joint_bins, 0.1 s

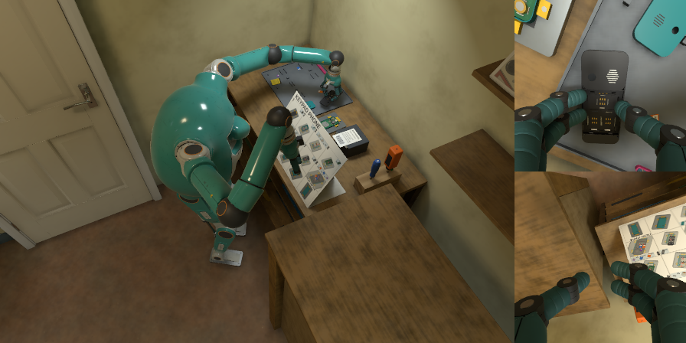R joints 103 79 -41 111 109 -113 -42, 391 -256 1236, 26 2 -97, -23 97 -4, 22, tips 0 -20 145, 12 19 146, -12 19 147. L joints 60 63 -40 61 -106 91 153, 542 474 870, 0 0 -100, -84 54 0, 30, tips 0 24 146, 12 -23 147, -12 -22 147. Torso joints 475. Base. Camera 379 -1019 2275, -9 57 -82, 99 11 -3

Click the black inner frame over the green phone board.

128 128 128 128 128 128 128 45 128 128 128 128 128 128 128 128 128 129 129 128 131 129 129 120 29 128 128 128 128 128 128 128 128 128 128 128 128 128
